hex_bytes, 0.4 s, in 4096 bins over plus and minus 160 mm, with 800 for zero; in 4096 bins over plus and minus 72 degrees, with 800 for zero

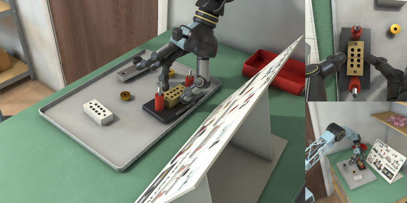R 62 489 657, -36 88 -33, -67 0 74, 44, tips 0 -35 176, 30 121 160, 0 33 178, -30 124 157. Camera 538, 0 63 78, 100 0 0

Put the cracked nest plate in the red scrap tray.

7E57FD8287FC7F97EFC948008307FF8008008008007C87FF800800800
